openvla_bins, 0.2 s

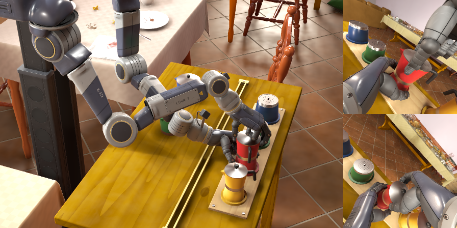R 239 79 1658, 0 81 58, 100 5 -8, 64, tips 20 6 125, 23 85 125, 5 85 125, -10 43 55, -22 42 51. L 236 144 1707, 55 79 -28, -78 37 -50, 70, tips 15 -4 124, 24 -87 126, 7 -91 126, -10 -43 56, -22 -42 51. Base. Camera 1159, 0 -81 -59

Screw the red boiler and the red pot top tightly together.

128 130 129 128 128 128 129 128 128 128 128 128 128 128 128 128 128 128 128 128 128 128 128 128 128 128 128 128 220 128 126 129 129 130 129 128 131 129 128 129 131 127 129 131 128 128 128
